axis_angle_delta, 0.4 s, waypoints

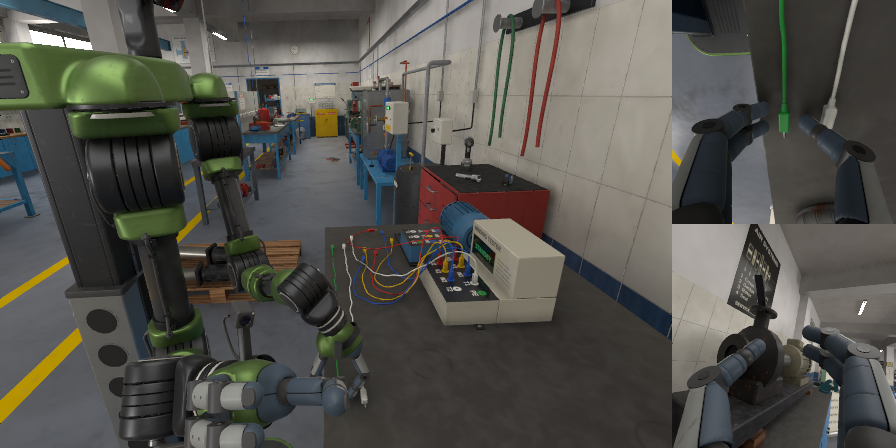R 339 -611 1340, 43 -69 58, -90 -35 26, 40, tips 0 -29 145, 12 28 147, -12 28 146. L 383 -236 962, -4 -12 -99, 99 -12 -3, 31, tips 0 25 145, 12 -24 146, -12 -24 146. Base. Camera 364 -784 1531, 4 94 -35, 100 -5 -3

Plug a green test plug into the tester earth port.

right position: 0.1 0.0 0.0; gripper: 4.1; thumb: 0.0 0.0 0.0; index: 0.0 0.0 0.0; middle: 0.0 0.0 0.0
left position: 0.1 0.0 -0.7; rotation: -0.76 -0.65 0.02 0.1; gripper: 1.9; thumb: 0.0 -0.6 0.0; index: 0.0 0.5 0.0; middle: 0.0 0.7 0.0
base: 0.0 0.1 0.0
